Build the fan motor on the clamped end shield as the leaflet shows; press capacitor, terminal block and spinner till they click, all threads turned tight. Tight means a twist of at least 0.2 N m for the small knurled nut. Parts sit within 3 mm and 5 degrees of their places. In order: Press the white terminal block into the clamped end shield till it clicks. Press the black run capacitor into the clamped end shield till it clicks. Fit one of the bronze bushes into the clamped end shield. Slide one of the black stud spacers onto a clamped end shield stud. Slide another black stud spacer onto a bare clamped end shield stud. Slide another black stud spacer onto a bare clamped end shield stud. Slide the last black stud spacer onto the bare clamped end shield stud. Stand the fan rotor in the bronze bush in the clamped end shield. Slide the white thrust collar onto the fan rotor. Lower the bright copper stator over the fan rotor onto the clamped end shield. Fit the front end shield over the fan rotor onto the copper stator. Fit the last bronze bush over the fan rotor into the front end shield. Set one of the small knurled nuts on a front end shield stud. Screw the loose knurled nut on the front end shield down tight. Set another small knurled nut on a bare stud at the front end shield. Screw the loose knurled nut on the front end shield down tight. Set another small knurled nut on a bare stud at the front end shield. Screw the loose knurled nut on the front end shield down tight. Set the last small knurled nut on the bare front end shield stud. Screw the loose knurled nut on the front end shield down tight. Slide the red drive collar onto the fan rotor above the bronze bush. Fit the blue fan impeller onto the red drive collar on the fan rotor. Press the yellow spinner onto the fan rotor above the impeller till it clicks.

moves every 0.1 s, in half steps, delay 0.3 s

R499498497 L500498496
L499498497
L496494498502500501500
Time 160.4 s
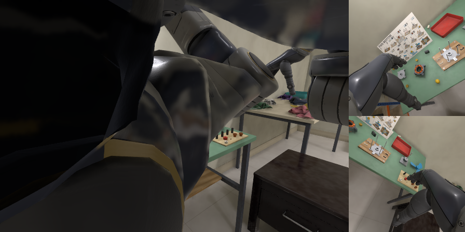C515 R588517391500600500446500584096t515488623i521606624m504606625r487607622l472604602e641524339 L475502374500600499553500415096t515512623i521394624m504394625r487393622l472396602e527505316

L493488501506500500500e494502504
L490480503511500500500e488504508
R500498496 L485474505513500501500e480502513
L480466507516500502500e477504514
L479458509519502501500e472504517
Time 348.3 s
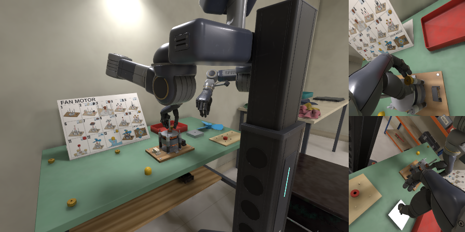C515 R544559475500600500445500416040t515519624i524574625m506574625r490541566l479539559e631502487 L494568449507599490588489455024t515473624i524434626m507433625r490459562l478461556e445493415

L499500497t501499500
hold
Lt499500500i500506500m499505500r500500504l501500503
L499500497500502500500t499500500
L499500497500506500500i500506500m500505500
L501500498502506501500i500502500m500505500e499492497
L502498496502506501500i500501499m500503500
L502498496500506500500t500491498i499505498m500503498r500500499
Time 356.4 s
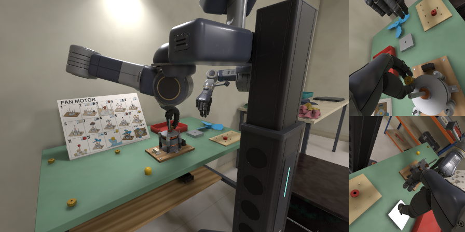C515 R544559475500600500445500416040t515519624i524574625m506574625r490541566l479539559e631502487 L494568449489599495435489425016t517471624i524441625m506440625r490459557l479460552e428492381

L499498497499606502500r500499499l500499499e512544561
L499498497500612500500
L497498497500616500500e530514581
L496498498499618502500
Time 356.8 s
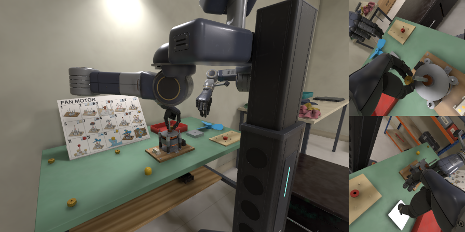C515 R544559475500600500445500416040t515519624i524574625m506574625r490541566l479539559e631502487 L494568448488599503403489477016t517471624i524440625m506440625r490458557l478459551e426507384

L498498499499606502500t497482494r500499500e539496579
L498498499499564502500
L500498500
hold
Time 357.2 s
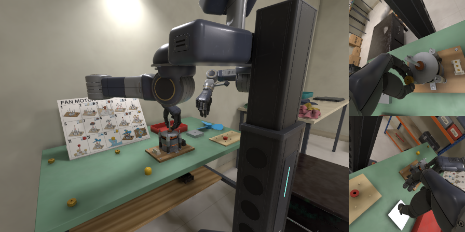C515 R544559475500600500445500416040t515519624i524574625m506574625r490541566l479539559e631502487 L494568448495599511419490558016t517471624i524440625m506440626r490457556l478458551e432512401

hold
L500498500501498503500t497488497i498507498m500507497
L502496501501490503500t499496499i499502499m500502499
L502492501499454502500t500501500i500499500m500499500
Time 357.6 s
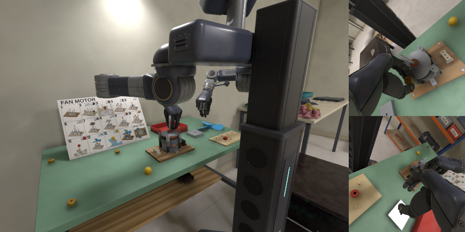C515 R544559475500600500445500416040t515519624i524574625m506574625r490541566l479539559e631502487 L494568448499599512439490578016t516471624i524440625m506440626r490457556l478458550e435511406

L504486502500416500500t500502500i500498500m500498500e471496445
L502488501500398500500t500504500i500498500m500497500e466486430
L501494498499394502500e468486424
L501500498500394500500t500501500e475482427
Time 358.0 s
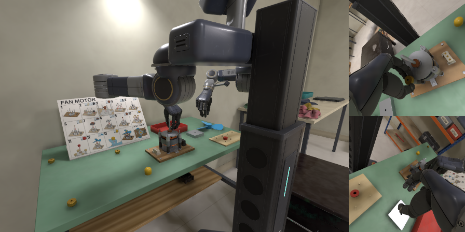C515 R544559475500600500445500416040t515519624i524574625m506574625r490541566l479539559e631502487 L494568448496599511428490568018t516471624i525438626m506438626r490457556l478458550e434512403

L502500501500398500500t500498500
L500500500500402500500i500498500m500498500r500501501l500500501e493452454
L500498500503408499500r500501502l500501501e503426467
L501500498503416499500i499498499m500498499r500500503l500501501
